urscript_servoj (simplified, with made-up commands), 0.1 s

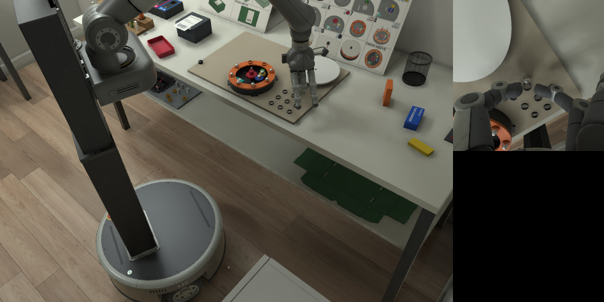R joints 6 57 -7 85 -9 45 87, 662 -128 884, -2 -6 -100, -34 -94 7, 18, tips 0 -22 158, 30 124 157, 0 19 161, -30 125 157. Torso joints 881. Base. Camera -29 -1152 1847, 24 65 -72, 90 -43 -9
servoj([0.0980, 0.9963, -0.1171, 1.4867, -0.1558, 0.7862, 1.5108])
rq_move(224)
set_thumb([0.000, -0.022, 0.158])
set_index([0.030, 0.124, 0.157])
set_middle([0.000, 0.019, 0.161])
set_ring([-0.030, 0.125, 0.157])
set_torso([0.881])
set_base([0.000, 0.000, 0.0000])

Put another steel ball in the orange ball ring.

servoj([0.0962, 1.0155, -0.1173, 1.4807, -0.1487, 0.7706, 1.5173])
rq_move(223)
set_index([0.030, 0.124, 0.158])
set_middle([0.000, 0.020, 0.161])
set_ring([-0.030, 0.124, 0.158])
